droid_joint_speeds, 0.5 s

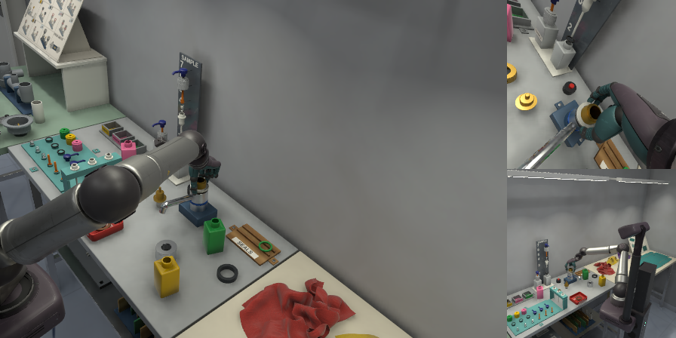R joints 62 49 74 92 -49 39 2, 614 -83 120, 1 0 -100, 96 29 1, 51, tips 15 13 124, 24 79 126, 6 79 125, -10 42 56, -22 41 51. Torso joints 563. Base. Camera -160 -702 857, 72 41 -55, 56 -82 13

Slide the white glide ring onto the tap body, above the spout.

[-0.01, 0.01, -0.02, 0.01, -0.01, -0.02, 0.01, 0.62, -0.002, -0.016, 0.002, 0.001, 0.009, 0.002, 0.000, 0.009, 0.003, 0.000, 0.000, 0.000, 0.000, 0.000, 0.000, 0.000, 0.000, 0.000, 0.000]
